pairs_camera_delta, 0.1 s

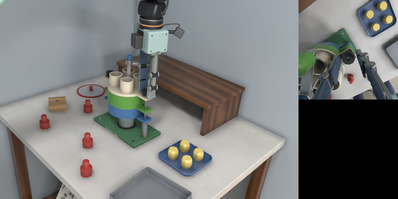R -6 -35 950, -6 88 47, 46 44 -77, 40. Base. Camera 607, 6 -88 -48

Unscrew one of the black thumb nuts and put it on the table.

position x=+0 y=+0 z=+1 rotation rx=-1.7 ry=+25.0 rz=+13.6 | base forward=+0 left=+0 turn_left=+0.0
